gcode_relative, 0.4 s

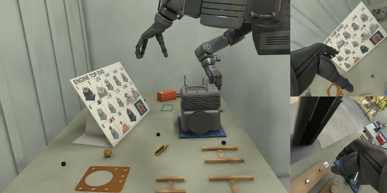R 294 -95 853, -1 1 -100, -64 77 1, 10, tips 13 23 104, 13 56 105, 6 37 63, -8 34 56, -18 33 50. L 453 270 1071, 0 0 -100, -100 0 0, 81, tips 13 10 103, 18 -89 104, 3 -90 105, -11 -90 102, -24 -88 86. Base. Camera 72 1124 1184, 43 -86 -27, -90 -43 -8

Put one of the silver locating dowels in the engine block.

T1 G91 G1 X-0.1 Y-0.6 Z-28.6 A0.0 B0.0 C0.0 S10.4
